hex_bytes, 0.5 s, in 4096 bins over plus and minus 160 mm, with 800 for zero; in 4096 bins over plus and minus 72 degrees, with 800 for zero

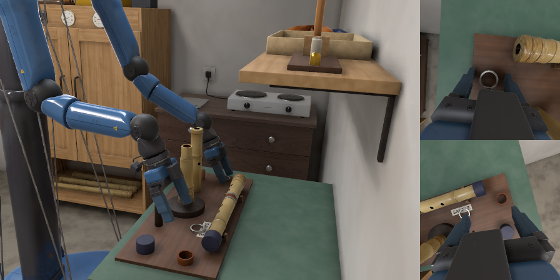R -67 490 881, 39 91 -16, -37 0 -93, 94. L 82 595 1331, 43 89 -16, -35 0 -94, 67. Base. Camera 623, 1 32 95, 100 -4 0

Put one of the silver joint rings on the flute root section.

8008008008008008000008028037F8800800800AAB800800800
